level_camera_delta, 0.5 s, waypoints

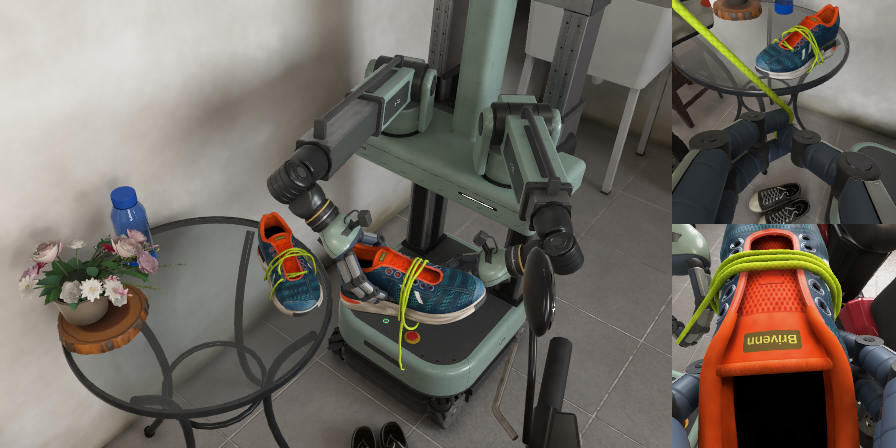R 92 826 835, 69 66 -31, -39 -2 -92, 73, tips 0 -49 145, 12 42 147, -12 41 147. L 212 908 931, -82 49 28, 32 0 95, 0, tips 0 3 145, 12 -4 147, -12 -1 146. Camera 1758, 0 64 77, 100 -1 0

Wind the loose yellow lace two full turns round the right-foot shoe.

R500499500500500499485t500527497i500476496m500479497 L500500500500500500501t500490495i500509496m500508496
